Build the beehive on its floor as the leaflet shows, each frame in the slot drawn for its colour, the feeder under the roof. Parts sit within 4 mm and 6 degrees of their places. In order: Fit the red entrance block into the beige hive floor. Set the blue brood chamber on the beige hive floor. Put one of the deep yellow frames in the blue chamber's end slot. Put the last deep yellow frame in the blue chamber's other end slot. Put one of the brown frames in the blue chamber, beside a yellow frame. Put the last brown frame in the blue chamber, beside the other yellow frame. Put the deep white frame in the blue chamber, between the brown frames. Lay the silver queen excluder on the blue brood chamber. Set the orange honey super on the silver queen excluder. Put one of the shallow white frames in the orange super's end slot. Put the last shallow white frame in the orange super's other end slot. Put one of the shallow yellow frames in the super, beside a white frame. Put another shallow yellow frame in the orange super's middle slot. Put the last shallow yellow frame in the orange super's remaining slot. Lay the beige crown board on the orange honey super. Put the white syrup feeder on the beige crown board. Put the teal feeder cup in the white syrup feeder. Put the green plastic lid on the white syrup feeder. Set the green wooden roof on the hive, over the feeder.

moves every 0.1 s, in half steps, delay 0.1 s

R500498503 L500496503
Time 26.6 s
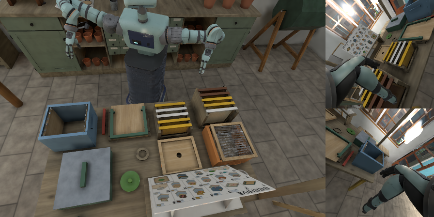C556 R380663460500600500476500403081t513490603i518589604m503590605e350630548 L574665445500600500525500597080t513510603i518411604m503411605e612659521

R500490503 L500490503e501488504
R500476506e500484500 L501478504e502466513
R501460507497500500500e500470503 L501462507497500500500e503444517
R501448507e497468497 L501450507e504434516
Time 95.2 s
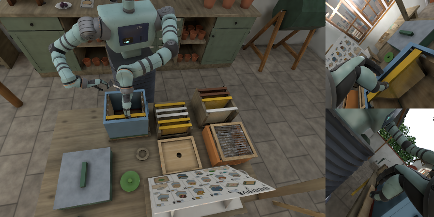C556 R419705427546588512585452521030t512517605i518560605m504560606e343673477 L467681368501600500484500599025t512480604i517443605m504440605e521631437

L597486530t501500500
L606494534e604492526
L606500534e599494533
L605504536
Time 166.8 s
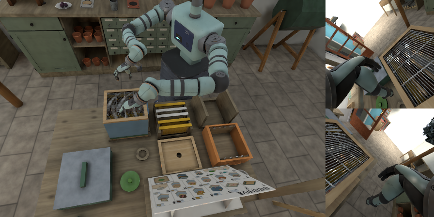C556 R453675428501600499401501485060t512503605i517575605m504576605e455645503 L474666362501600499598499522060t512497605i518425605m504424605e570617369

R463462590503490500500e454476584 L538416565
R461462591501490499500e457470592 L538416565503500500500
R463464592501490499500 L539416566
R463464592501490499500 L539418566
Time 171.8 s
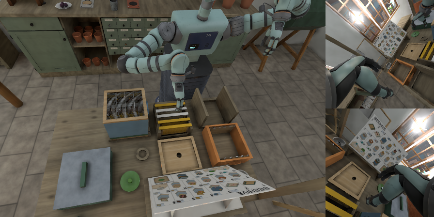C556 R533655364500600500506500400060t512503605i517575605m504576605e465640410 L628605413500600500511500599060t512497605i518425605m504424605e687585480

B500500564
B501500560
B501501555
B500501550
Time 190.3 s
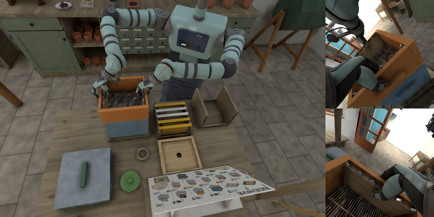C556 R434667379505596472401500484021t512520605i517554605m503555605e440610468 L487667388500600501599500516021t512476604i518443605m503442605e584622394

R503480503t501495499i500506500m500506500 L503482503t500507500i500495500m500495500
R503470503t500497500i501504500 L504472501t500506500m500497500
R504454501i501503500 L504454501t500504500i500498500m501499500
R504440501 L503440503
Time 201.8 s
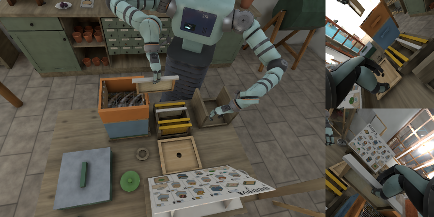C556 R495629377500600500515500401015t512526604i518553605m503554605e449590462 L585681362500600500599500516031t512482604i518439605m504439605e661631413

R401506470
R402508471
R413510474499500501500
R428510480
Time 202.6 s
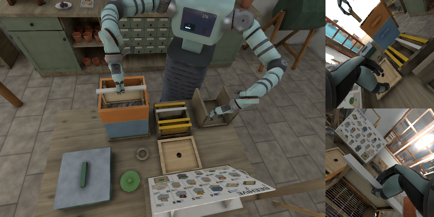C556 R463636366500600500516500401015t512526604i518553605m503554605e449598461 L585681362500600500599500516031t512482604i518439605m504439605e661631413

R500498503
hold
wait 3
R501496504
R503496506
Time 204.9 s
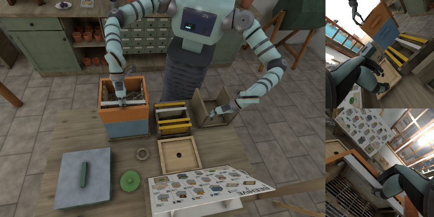C556 R463660366500600498514498401015t513526604i517553605m503553605e448609462 L585681363500600500599500516031t512482604i518439605m504439605e661631413

R500502503t500504499i500498499m500499500
Rt500499500i500501500m500501500
R501500501t500499500i500502500m500502500
R501498501t500499500i500502500m500503500
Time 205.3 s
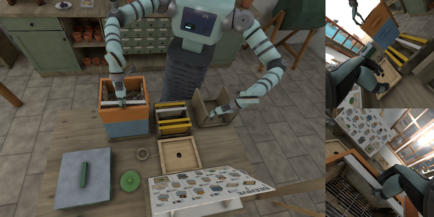C556 R463660366500600498514498401018t513523605i517554605m503553604e448609462 L585681362500600500599500516031t512482604i518439605m504439605e661631413

R501494501t500499500i500503500m500504501
R501482501t500498499i500503500m500506501
R503466503i500503500m500506501
R513454510t500498500i500502500m500503500
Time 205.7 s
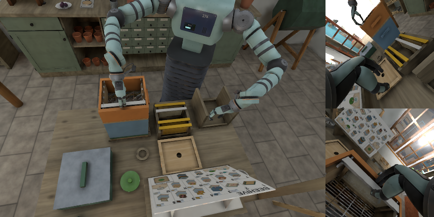C556 R463658366500600499514499401023t513522604i517557605m503557605e448609462 L585681362500600500599500516031t512482604i518439605m504439605e661631413

R530450518m500500501
R554460530m500499500
R574478542
R587496546501498499500
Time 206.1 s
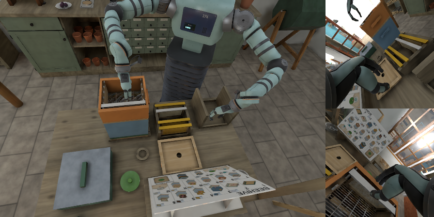C556 R474649372499600498514498401026t513520605i517558605m503558605e446602465 L585681362500600500599500516031t512482604i518439605m504439605e661631413

R590508546
R592516546
R591522547e508496489
R588526547e514502480
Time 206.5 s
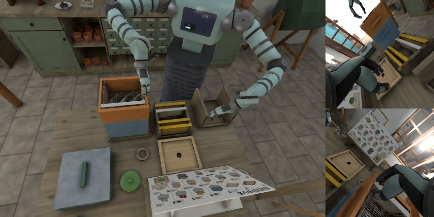C556 R492652381500600499514499401025t513520605i517558605m503558605e446602465 L585681362500600500599500516031t512482604i518439605m504439605e661631413

R588530547
R585538544503498500500
R580546541
R574558539
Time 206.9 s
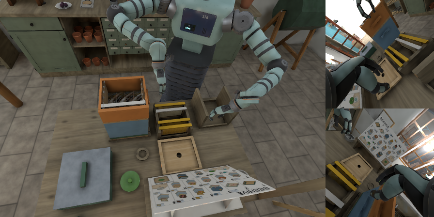C556 R513662391499600500515500401025t513520605i517558605m503558605e451605459 L585681362500600500599500516031t512482604i518439605m504439605e661631413

R567566537
R558574532
R548582528
R537590522
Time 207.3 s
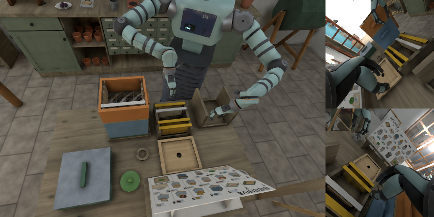C556 R525676397499600500515500401025t513520605i517558605m503558605e456615455 L585681362500600500599500516031t512482604i518439605m504439605e661631413

R527594518
R519594513
R510592510e526560511
R503582506e521548512
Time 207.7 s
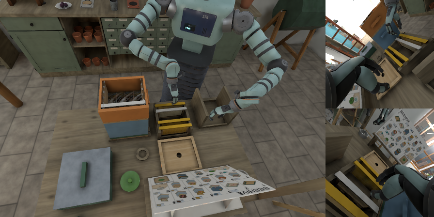C556 R531698400499600500515501401025t513520605i517558605m503558605e462631455 L585681362500600500599500516031t512482604i518439605m504439605e661631413

R499570504e517540511
R497554503
R499536501
R497518503
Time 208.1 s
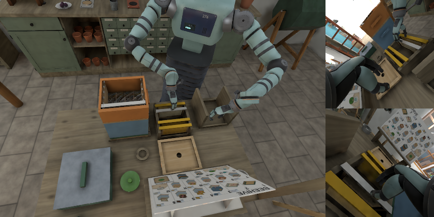C556 R531712401499600500515500401025t513520605i517558605m503558605e466640457 L585681362500600500599500516031t512482604i518439605m504439605e661631413

R497504503
hold
R500496503501500499500
hold
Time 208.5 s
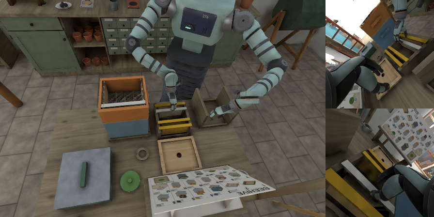C556 R531714401500600501515501401025t513520605i517558605m503558605e467641458 L585681362500600500599500516031t512482604i518439605m504439605e661631413

R499498501
R499500501
R497514500
R496528499497498500500
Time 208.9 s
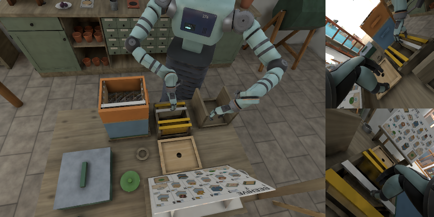C556 R531715400500600501515501401025t513520605i517558605m503558605e467642458 L585681362500600500599500516031t512482604i518439605m504439605e661631413

R496530501
R497524503
R500512503
hold
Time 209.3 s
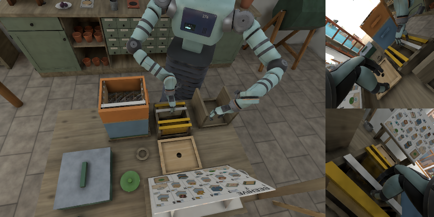C556 R531721400500600500516500401025t513520605i517558605m503558605e469645459 L585681362500600500599500516031t512482604i518439605m504439605e661631413

hold
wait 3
R496496501
hold
R499498501
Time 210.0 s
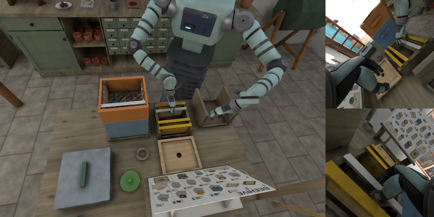C556 R530721400500600500516500401025t513520605i517558605m503558605e469645459 L585681362500600500599500516031t512482604i518439605m504439605e661631413

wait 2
Rt500505500i500495500m500496500
hold
Rt500505500m500496500
Rt500505500i500495500m500496500
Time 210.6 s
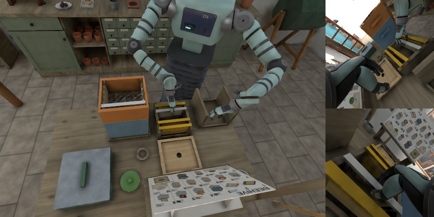C556 R531721400500600500516500401019t513524605i517555605m503555605e469646459 L585681362500600500599500516031t512482604i518439605m504439605e661631413

Rt500499500i501500500m500496500
Rt500505499i500497499m500499500
Rt501511497i500494498m500498499
Rt502517494i499491497m500497498
R500488503
R500470503t501515495i499490497m500495498
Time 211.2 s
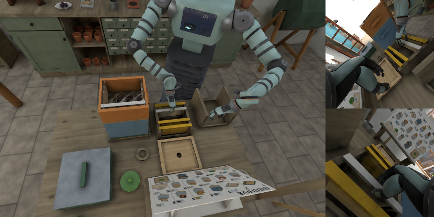C556 R531721400500600500516500401016t513525604i518553605m503554605e469646459 L585681362500600500599500516031t512482604i518439605m504439605e661631413

R499450501e486470489
R499430501i500489497e480458486
R499412501e477450486
R499400501e477442486
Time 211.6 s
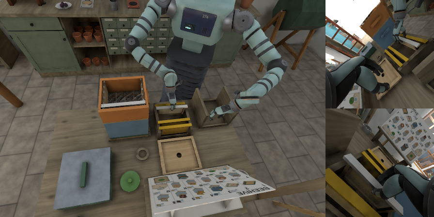C556 R531709400500600499516499401015t513526604i518553605m503554605e464637457 L585681362500600500599500516031t512482604i518439605m504439605e661631413

R500392503e479436485
R500390503e483434483
R500390503e484430485
R499388501e489426486
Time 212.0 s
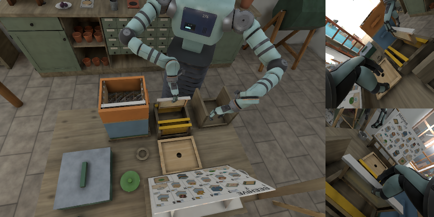C556 R530686400500600499516499401015t513526604i518553605m503554605e460623454 L585681362500600500599500516031t512482604i518439605m504439605e661631413

R499388501
R499390501
R493390501
R484390502
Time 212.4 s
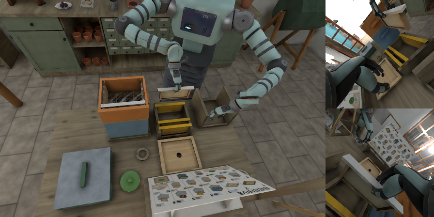C556 R530662400500600499516499401015t513526604i518553605m503554605e457606453 L585681362500600500599500516031t512482604i518439605m504439605e661631413

R472392503
R458398503
R441410504
R422424505
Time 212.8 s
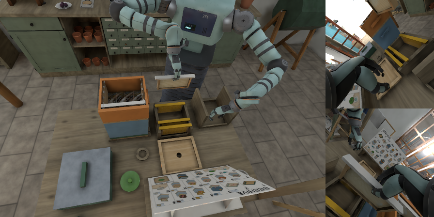C556 R525643400500600499516499401015t513526604i518553605m503554605e453595457 L585681362500600500599500516031t512482604i518439605m504439605e661631413

R408442505
R400462505
R395478504
R393492504
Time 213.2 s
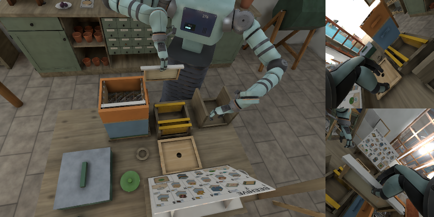C556 R503630401500600499516499401015t513526604i518553605m503554605e441589475 L585681362500600500599500516031t512482604i518439605m504439605e661631413

R393500504
R394504506
R395506504
R400508505
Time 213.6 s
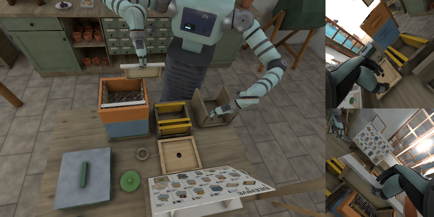C556 R479630401500600500516500401015t513526604i518553605m503554605e435592488 L585681362500600500599500516031t512482604i518439605m504439605e661631413

R410510504
R424510504
R445512505
R469518503
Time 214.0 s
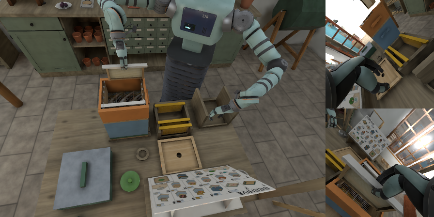C556 R462633401501600500516500401015t513526604i518553605m503554605e433593494 L585681362500600500599500516031t512482604i518439605m504439605e661631413

R486516503
hold
hold
Rt502514496i499489496m501494498
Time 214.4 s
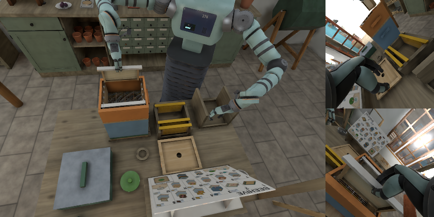C556 R457636401500600500516500401015t513526604i518553605m503554605e433595495 L585681362500600500599500516031t512482604i518439605m504439605e661631413

hold
hold
hold
hold
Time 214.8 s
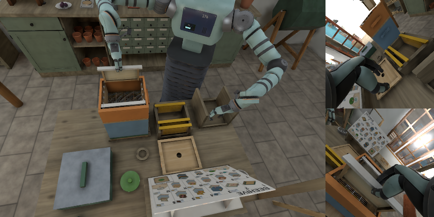C556 R457636401500600500516500401015t513525604i518553605m504553605e433595495 L585681362500600500599500516031t512482604i518439605m504439605e661631413

R504498501
hold
hold
R500496503
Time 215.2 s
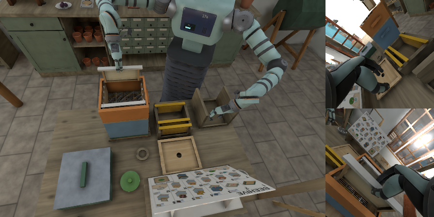C556 R457636401500600500516500401015t513525604i518552605m504553605e433595495 L585681362500600500599500516031t512482604i518439605m504439605e661631413

R500500503
R499518501
R499540501500498497500
R499558501
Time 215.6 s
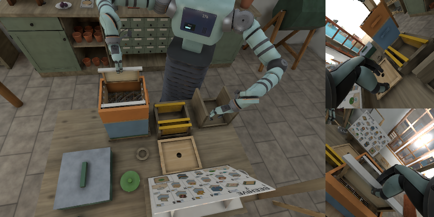C556 R457640401500600500516500401015t513525604i518552605m504553605e433596495 L585681362500600500599500516031t512482604i518439605m504439605e661631413

R499568501
R500564503
R500554503500500500500
R503540503
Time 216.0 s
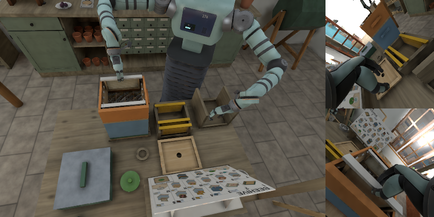C556 R457656401502600500517500401015t513525604i518552605m504553605e433603495 L584681362500600500599500516031t512482604i518439605m504439605e661631413

R503528503
R500514503
hold
hold
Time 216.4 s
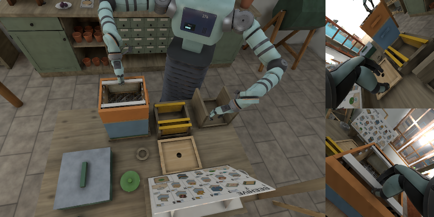C556 R457660401501600500517500401015t513525604i518553605m504553605e433605494 L585681362500600500599500516031t512482604i518439605m504439605e661631413

hold
R501498504t501511497i500492498m500496499
Rt500504499i500497499m500499499
Rt500499500i500501500m500501500
R500496503t500498500
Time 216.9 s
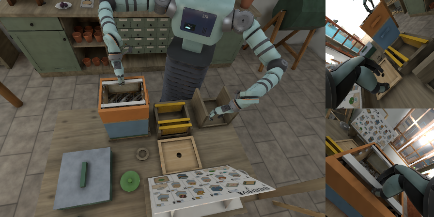C556 R457660401501600500517500401016t513526604i518554605m504555605e433605494 L585681362500600500599500516031t512482604i518439605m504439605e661631413

R500494503t500497500i500501500m500501500
R500490503t500496500i500501500m500502500
R501478504t500495500i500503499m500503499
R503464503t500494500
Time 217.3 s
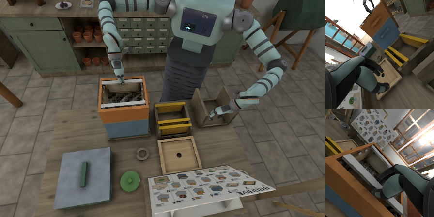C556 R457658401502600500517500401021t513523604i518556605m504557605e433605494 L585681362500600500599500516031t512482604i518439605m504439605e661631413

R518452496i500502500m500501500
R538448487t500499500
R565462474m500500501
R586480464e518496439
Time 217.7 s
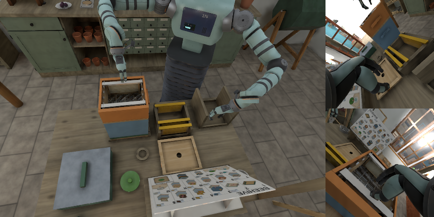C556 R463649399501600500517500401026t513519604i518558605m504558605e433602492 L585681363500600500599500516031t512482604i518439605m504439605e661631413

R597496461
R601508462500502500500
R600514463
R599520462
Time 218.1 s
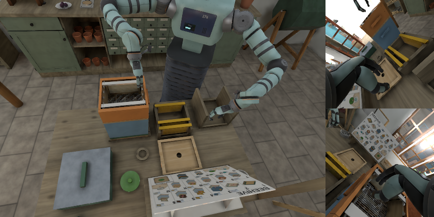C556 R484650390501600501516501401026t513520604i518558605m504558605e438602477 L585681362500600500599500516031t512482604i518439605m504439605e661631413

R599522462
R597526463
R596532462
R591540464499500501500
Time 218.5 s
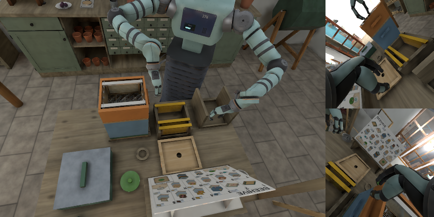C556 R508657380501600501516501401026t513520604i518558605m504558605e453609457 L585681362500600500599500516031t512482604i518439605m504439605e661631413

R586550466
R580560469497500500500
R570572474
R559584479
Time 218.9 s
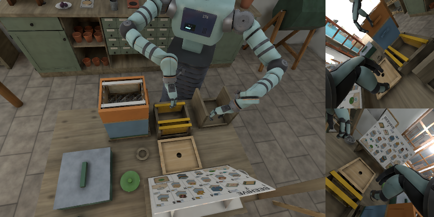C556 R527671372500600501516501401026t513520604i518558605m504558605e468618446 L585681362500600500599500516031t512482604i518439605m504439605e661631413

R546594484
R534598488e556556491
R521602493e552554498
R511602497497502500500m500501500e548556505
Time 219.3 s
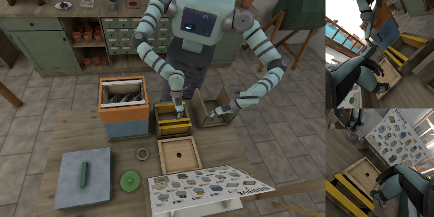C556 R535693369500600501516501401026t513520604i518558605m504558605e481630444 L585681362500600500599500516031t512482604i518439605m504439605e661631413

R504592501
R500578503
R497560503
R494544503
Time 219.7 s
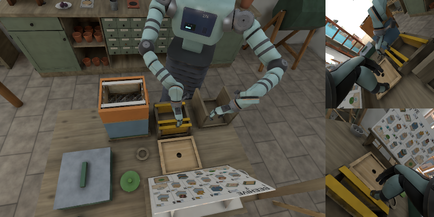C556 R537710368500600500515500401026t513520604i518558605m504559606e489639446 L585681362500600500599500516031t512482604i518439605m504439605e661631413

R496522504
hold
R497498503
hold
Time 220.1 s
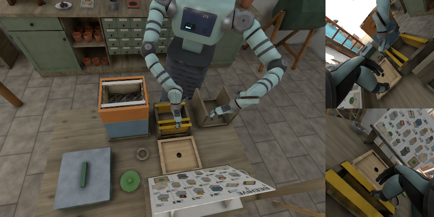C556 R536713369500600500515500401026t513520604i518558605m504559606e490641446 L585681362500600500599500516031t512482604i518439605m504439605e661631413

R497500503
R496514501
R494528503
R496530504
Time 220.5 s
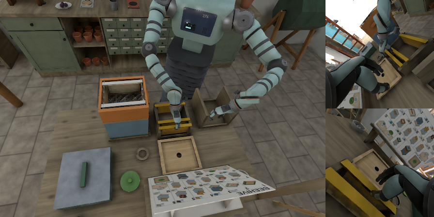C556 R536717368500600500515500401026t513520604i518558605m504559606e492643447 L585681362500600500599500516031t512482604i518439605m504439605e661631413

R497524503
R497512503500500503500
hold
hold
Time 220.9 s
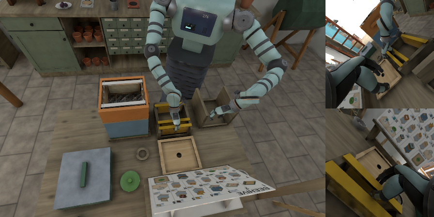C556 R535721368499600500515500401026t513520604i518558605m504559606e495644447 L585681362500600500599500516031t512482604i518439605m504439605e661631413

R500496503
Rt500502500i500497500m500497500
Rt500504500i500495500m500494500
Ri500495500
Rt500504500i500495500m500494500
Rt500503501i500494500m500494500
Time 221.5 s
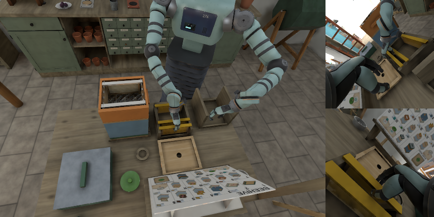C556 R535721368499600500515500401019t513523604i518554606m504554606e495644447 L585681362500600500599500516031t512482604i518439605m504439605e661631413

Rt500501500i500498499m500498499
Rt500507498i500495498m500498498
Rt501514495i499493497m500497497
R499494504t501515495i499492497m500496498
